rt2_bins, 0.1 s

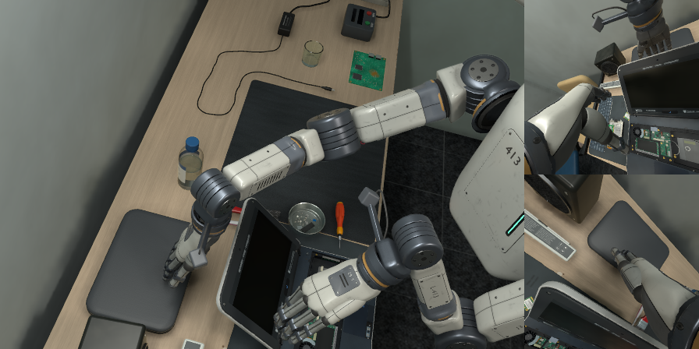R 537 -100 76, -50 29 -82, 72 -40 -58, 29, tips 56 104 74, 27 143 97, 4 153 103, -18 145 97, -40 123 85. L 428 49 171, 0 0 -100, -100 0 0, 96, tips 15 12 123, 21 -106 124, 4 -106 125, -13 -107 122, -28 -104 102. Camera 758 356 1021, -31 -54 -78, -93 33 15

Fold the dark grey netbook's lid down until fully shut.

0 127 129 126 128 129 128 180 128 128 128 128 128 128 128 128 128 128 128 128 128 128 128 128 128 128 128 128 128 0 128 128 128 128 128 128 128 128 128 128 128 128 128 128 128
